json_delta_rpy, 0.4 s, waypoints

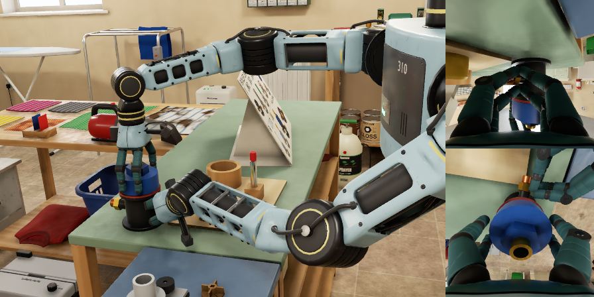R 616 -270 113, 0 0 -100, 16 99 0, 94, tips 18 -55 131, 19 55 131, -19 54 131, -19 -55 132. L 559 -219 49, 39 -75 -54, 89 46 0, 0, tips 19 6 130, 19 -7 130, -19 -6 130, -19 7 130. Base. Camera 383 790 548, 3 -94 -33, -100 -1 -5

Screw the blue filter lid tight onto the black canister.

{"right": {"position": {"x": 0.5, "y": 0.6, "z": 0.8}, "rotation": {"roll": -0.3, "pitch": -0.1, "yaw": 40.8}, "grip": 0.73, "thumb": {"thumb_x": 0.0, "thumb_y": 8.1, "thumb_z": 0.7}, "index": {"index_x": 0.0, "index_y": -3.3, "index_z": 0.0}, "middle": {"middle_x": 0.0, "middle_y": -7.9, "middle_z": 0.0}, "ring": {"ring_x": 0.0, "ring_y": 8.5, "ring_z": 0.1}}, "left": {"position": {"x": -0.7, "y": 0.2, "z": 0.6}, "rotation": {"roll": 0.3, "pitch": 0.1, "yaw": -0.8}, "thumb": {"thumb_x": 0.0, "thumb_y": -1.1, "thumb_z": -0.8}, "index": {"index_x": 0.0, "index_y": 3.3, "index_z": -1.9}, "middle": {"middle_x": 0.0, "middle_y": 3.9, "middle_z": -0.7}, "ring": {"ring_x": 0.0, "ring_y": -3.6, "ring_z": -1.1}}, "base": {"forward": 0.1, "left": 0.5, "turn_left": 0.0}}
